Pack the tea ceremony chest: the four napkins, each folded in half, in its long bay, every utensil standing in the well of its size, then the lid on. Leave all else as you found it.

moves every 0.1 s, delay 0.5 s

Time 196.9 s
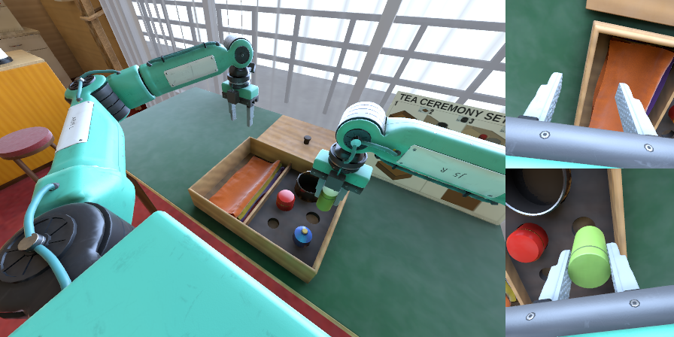C546 R547603320501600500583499444038e624555270 L489589393500600500583500445060e405552356

R500510499
R500508499
R500508498
R500507498
R500506499
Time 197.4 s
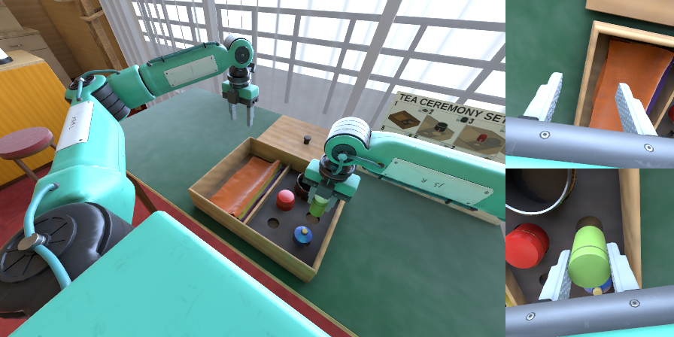C546 R544611320500600500583499444038e623559271 L489589393500600500583500445060e405552356

R501503499
hold
hold
hold
R500500499
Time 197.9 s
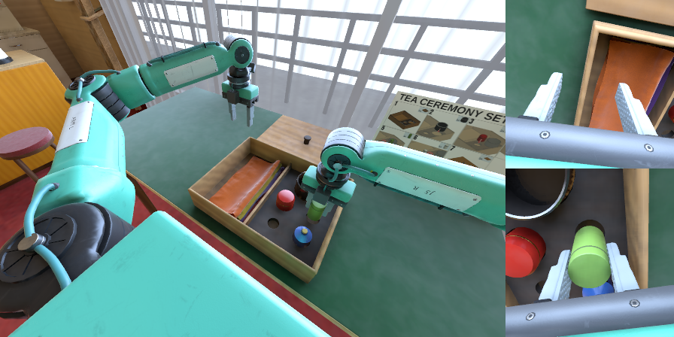C546 R544616320500600500583499444038e623562271 L489589393500600500583500445060e405552356

R500502499
R500504499
R500505498
R500505498
R500504499
R501504499
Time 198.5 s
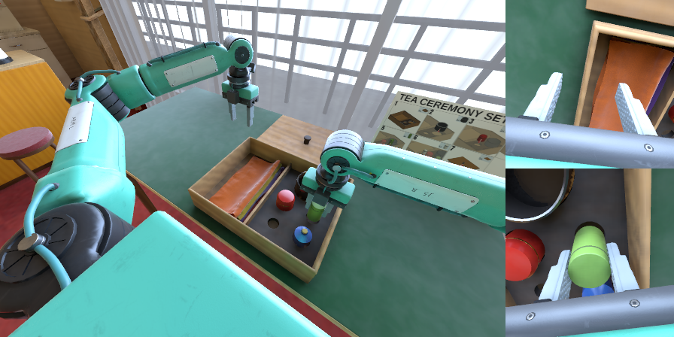C546 R544617320500600500583499444038e623563271 L489589393500600500583500445060e405552356

R500505499
R500505498
R500505499
R501504499
R500504499
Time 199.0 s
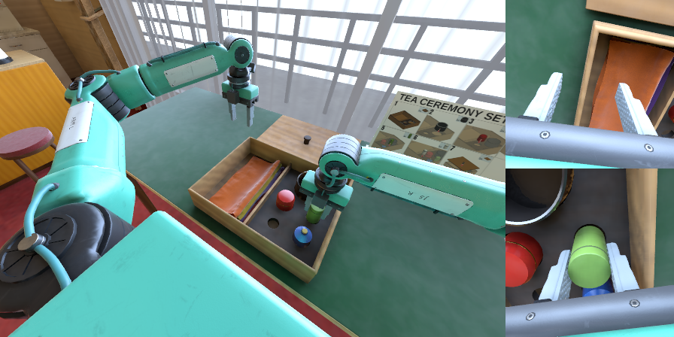C546 R544620320501600500583499444038e623564271 L489589393500600500583500445060e405552356

R500504499
R500505499
R500499499
hold
hold
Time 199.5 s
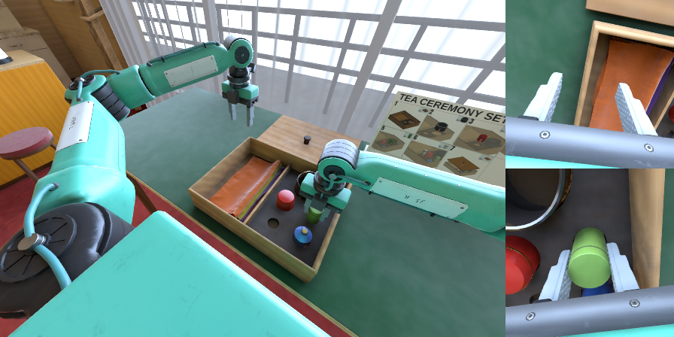C546 R544623320501600500583499444038e623566271 L489589393500600500583500445060e405552356

hold
hold
hold
R501499498500500500510
hold
